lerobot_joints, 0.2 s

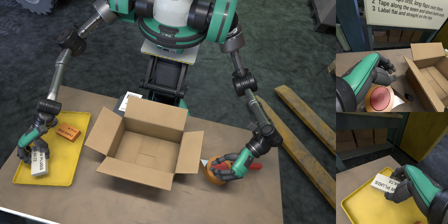R joints 57 40 -51 69 -155 60 -88, 696 -344 68, 35 23 -91, 57 -82 1, 44, tips 16 17 124, 21 76 125, 4 76 125, -13 76 121, -28 75 109. L joints 28 34 8 86 73 -75 10, 570 310 152, 1 -71 -70, -100 -2 0, 8, tips 15 -35 125, 21 -58 126, 4 -58 125, -12 -59 122, -28 -61 109. Torso joints 254. Base. Camera 881 155 875, -56 -8 -83, -25 96 8
{"right_j1.pos": 57.3, "right_j2.pos": 40.4, "right_j3.pos": -51.0, "right_j4.pos": 69.2, "right_j5.pos": -155.2, "right_j6.pos": 60.2, "right_j7.pos": -88.1, "right_grip.pos": 46, "right_thumb_x.pos": 16.0, "right_thumb_y.pos": 17.3, "right_thumb_z.pos": 124.4, "right_index_x.pos": 21.3, "right_index_y.pos": 76.4, "right_index_z.pos": 125.4, "right_middle_x.pos": 3.8, "right_middle_y.pos": 76.4, "right_middle_z.pos": 125.2, "right_ring_x.pos": -12.6, "right_ring_y.pos": 76.2, "right_ring_z.pos": 121.4, "right_little_x.pos": -27.8, "right_little_y.pos": 75.3, "right_little_z.pos": 109.2, "left_j1.pos": 27.5, "left_j2.pos": 34.3, "left_j3.pos": 8.2, "left_j4.pos": 85.6, "left_j5.pos": 73.4, "left_j6.pos": -74.6, "left_j7.pos": 9.6, "left_grip.pos": 8, "left_thumb_x.pos": 14.6, "left_thumb_y.pos": -34.9, "left_thumb_z.pos": 124.6, "left_index_x.pos": 20.7, "left_index_y.pos": -58.3, "left_index_z.pos": 125.7, "left_middle_x.pos": 4.1, "left_middle_y.pos": -57.8, "left_middle_z.pos": 125.2, "left_ring_x.pos": -12.5, "left_ring_y.pos": -59.0, "left_ring_z.pos": 121.8, "left_little_x.pos": -27.7, "left_little_y.pos": -60.6, "left_little_z.pos": 109.5, "t1.pos": 254.3, "forward.pos": 0.0, "left.pos": 0.0, "turn_left.pos": 0.0}

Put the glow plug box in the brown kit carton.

{"right_j1.pos": 58.6, "right_j2.pos": 43.2, "right_j3.pos": -50.5, "right_j4.pos": 76.6, "right_j5.pos": -151.7, "right_j6.pos": 62.8, "right_j7.pos": -91.4, "right_grip.pos": 30, "right_thumb_x.pos": 15.0, "right_thumb_y.pos": 39.3, "right_thumb_z.pos": 119.4, "right_index_x.pos": 21.1, "right_index_y.pos": 64.5, "right_index_z.pos": 123.4, "right_middle_x.pos": 4.1, "right_middle_y.pos": 70.3, "right_middle_z.pos": 123.3, "right_ring_x.pos": -12.5, "right_ring_y.pos": 73.8, "right_ring_z.pos": 120.9, "right_little_x.pos": -26.8, "right_little_y.pos": 73.3, "right_little_z.pos": 109.2, "left_j1.pos": 27.5, "left_j2.pos": 34.3, "left_j3.pos": 8.2, "left_j4.pos": 85.6, "left_j5.pos": 73.4, "left_j6.pos": -74.6, "left_j7.pos": 9.6, "left_grip.pos": 8, "left_thumb_x.pos": 14.6, "left_thumb_y.pos": -35.2, "left_thumb_z.pos": 123.9, "left_index_x.pos": 21.0, "left_index_y.pos": -57.6, "left_index_z.pos": 125.2, "left_middle_x.pos": 4.1, "left_middle_y.pos": -57.5, "left_middle_z.pos": 125.1, "left_ring_x.pos": -12.5, "left_ring_y.pos": -58.9, "left_ring_z.pos": 121.8, "left_little_x.pos": -27.6, "left_little_y.pos": -60.6, "left_little_z.pos": 109.5, "t1.pos": 254.4, "forward.pos": 0.0, "left.pos": 0.2, "turn_left.pos": 0.0}
